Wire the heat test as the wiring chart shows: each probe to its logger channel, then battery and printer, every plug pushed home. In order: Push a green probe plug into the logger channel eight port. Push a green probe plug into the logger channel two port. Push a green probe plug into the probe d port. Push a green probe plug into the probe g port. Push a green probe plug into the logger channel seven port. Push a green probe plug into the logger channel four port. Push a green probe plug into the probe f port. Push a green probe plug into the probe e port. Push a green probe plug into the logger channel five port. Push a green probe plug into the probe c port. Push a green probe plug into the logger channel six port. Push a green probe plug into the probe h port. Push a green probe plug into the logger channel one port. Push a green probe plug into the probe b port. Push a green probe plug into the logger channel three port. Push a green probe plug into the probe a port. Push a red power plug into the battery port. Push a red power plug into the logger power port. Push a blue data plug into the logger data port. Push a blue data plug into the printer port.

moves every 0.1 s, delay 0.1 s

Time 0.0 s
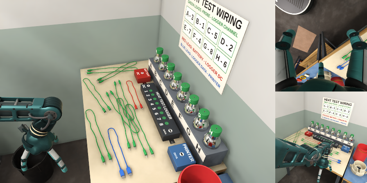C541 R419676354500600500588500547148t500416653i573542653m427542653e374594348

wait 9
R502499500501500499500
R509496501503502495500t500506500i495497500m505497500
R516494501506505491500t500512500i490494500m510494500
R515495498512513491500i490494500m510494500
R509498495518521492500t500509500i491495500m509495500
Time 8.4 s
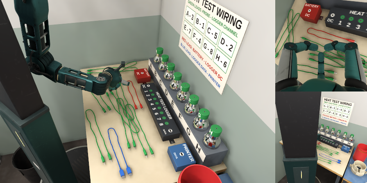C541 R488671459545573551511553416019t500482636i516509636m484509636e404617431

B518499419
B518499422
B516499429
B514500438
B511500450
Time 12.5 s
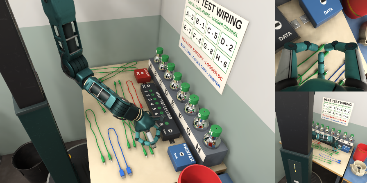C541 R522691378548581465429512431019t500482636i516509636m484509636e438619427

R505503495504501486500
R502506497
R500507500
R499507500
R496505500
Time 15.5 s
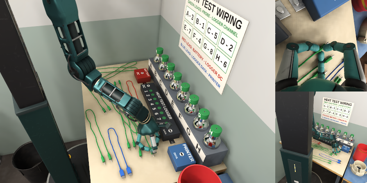C541 R519699377515587453431475432013t500485636i512507637m487507637e446619423

hold
Ri495497500
R498504502
Ri495497500
Ri495497499
hold
Ri494497499
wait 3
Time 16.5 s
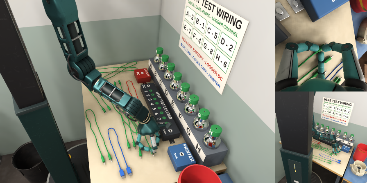C541 R519699377515587453430476432012t500485636i510506638m487508637e446619423

Rt500502499i496498497m503498498
Rt500504498i494496495m506497496
Rt500505497i492495494m508496495
hold
Rt500505497i496498500
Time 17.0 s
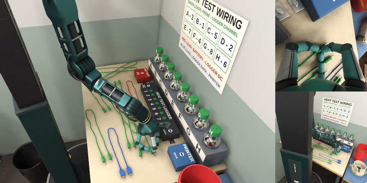C541 R519699377515587453430476432008t500485636i506503633m487507637e446619423

Ri499499502m508495495
Rt500505496i501500503m508495494
hold
hold
R498501501t500508494i500500502m510493491
R498498501t500514489i492495496m517489483
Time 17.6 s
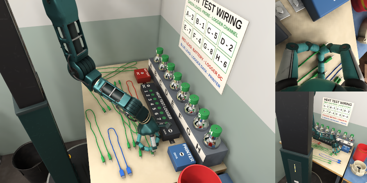C541 R519699377515587453431476432006t500485636i504502632m487507637e446619423

R499494501t500520483i484491489m524485473
R500491500t500517485i488493493m521486477
R500488500t500515487i499499503m519487481
R500487500t500514489i498499501m518487483
R500486500m518487483
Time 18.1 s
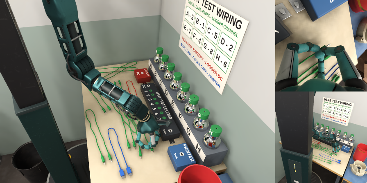C541 R519695377515587454431476432006t500488635i492495624m489506636e444619424

R500486500m518487483
R500490500m518487482
Ri500500501m518487482
Rm518487482
Rm518487482
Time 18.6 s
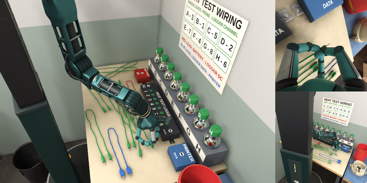C541 R519690377515587454431476432007t500488635i491495624m489506636e443619424

R500500501t500511492m514490488
R498501508t500504497i500500501m505496496
R495502515t500499500i501500500m499500500
R495502512t500499500i501501500
Rt500498500i502501500m499501500
Rt500498499i503502500m498501499
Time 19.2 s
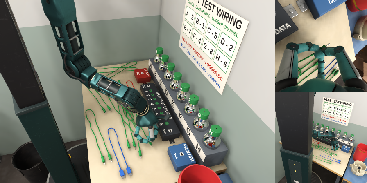C541 R517691382515587453431476432009t500486636i491495624m488507637e440619426

R501500500t500494499i508505503m495503499
Rt500494500i517510508m494503500
Rt500496501i519511510m496502501
Rt500500501i516509509m500500501
Rt500502500
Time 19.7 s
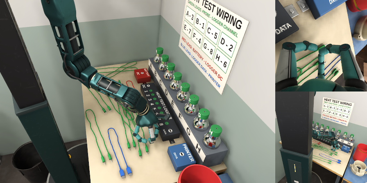C541 R517691382515587454431476432017t500480636i508505632m482510636e440619426

Rt500502500i505503503
hold
Ri502501501
hold
hold
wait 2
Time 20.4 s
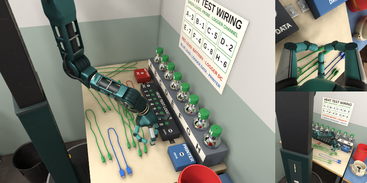C541 R517691382515587454431476432020t500482636i516509636m484509637e440619426

Re499504501
R500499500e498508501
Re498510501
Re498511501
Re498513501
Re498515501
